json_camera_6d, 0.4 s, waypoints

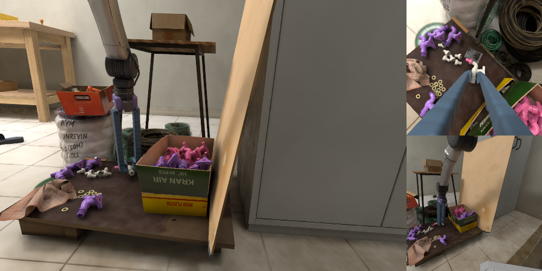R -309 124 932, -10 88 47, 84 -18 51, 22. Camera 560, 4 -96 -29
{"arm": {"position": [-0.309, 0.124, 0.932], "rotation": [-0.534, -0.444, 0.719, 0.840, -0.183, 0.511], "gripper": 0.022}}

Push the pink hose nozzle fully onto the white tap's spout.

{"arm": {"position": [-0.308, 0.140, 0.926], "rotation": [-0.532, -0.424, 0.733, 0.840, -0.159, 0.518], "gripper": 0.036}}
